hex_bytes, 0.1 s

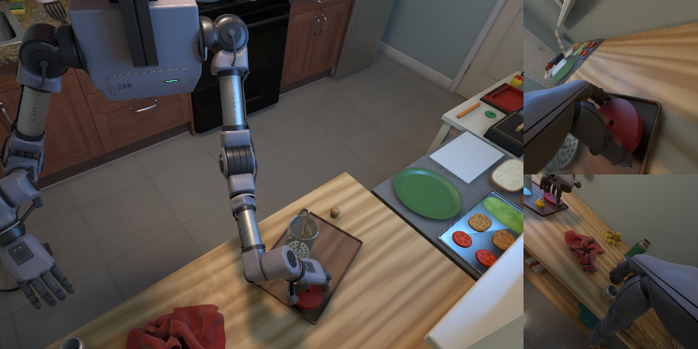R -443 800 372, 0 100 0, 74 0 -67, 96, tips 15 -12 123, 26 105 124, 5 106 125, -16 106 122, -40 102 103. L 203 965 428, 0 100 0, -95 0 -30, 94, tips 15 9 124, 25 -101 125, 5 -101 125, -15 -95 122, -38 -94 107. Base. Camera 998, 5 74 67, 100 -7 0

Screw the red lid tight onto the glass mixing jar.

8008008008008008000008008008008008008008008008008008008008008008007E57AB6F67A97F68732B9800800800800800800800800800800800800800800800800800800
